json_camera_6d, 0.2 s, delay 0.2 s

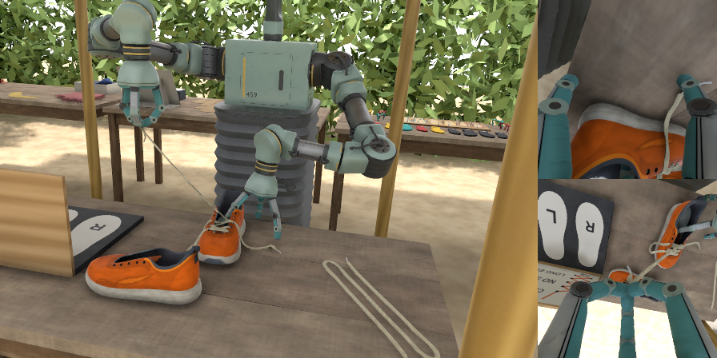R -300 -125 1025, -4 95 32, 88 18 -43, 0, tips 0 -7 134, 6 4 135, -5 3 133. L -41 124 1225, -20 95 25, 78 31 -54, 142, tips 0 82 147, 71 -41 147, -72 -42 146. Base. Camera 535, 5 -95 -32
{"right": {"position": [-0.300, -0.125, 1.025], "rotation": [0.470, -0.265, 0.842, 0.882, 0.185, -0.434], "gripper": 0.000, "thumb": [0.000, -0.007, 0.134], "index": [0.006, 0.004, 0.135], "middle": [-0.005, 0.003, 0.133]}, "left": {"position": [-0.041, 0.124, 1.225], "rotation": [0.590, -0.084, 0.803, 0.781, 0.309, -0.542], "gripper": 0.142, "thumb": [0.000, 0.082, 0.147], "index": [0.071, -0.041, 0.147], "middle": [-0.072, -0.042, 0.146]}, "base": [0.000, 0.000, 0.000]}

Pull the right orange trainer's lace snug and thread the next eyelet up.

{"right": {"position": [-0.303, -0.128, 1.023], "rotation": [0.469, -0.265, 0.842, 0.882, 0.185, -0.433], "gripper": 0.000, "thumb": [0.000, 0.000, 0.130], "index": [-0.003, -0.001, 0.128], "middle": [0.001, -0.001, 0.128]}, "left": {"position": [-0.041, 0.128, 1.226], "rotation": [0.591, -0.100, 0.800, 0.785, 0.301, -0.542], "gripper": 0.142, "thumb": [0.000, 0.082, 0.146], "index": [0.071, -0.041, 0.147], "middle": [-0.070, -0.039, 0.148]}, "base": [0.000, 0.000, 0.000]}
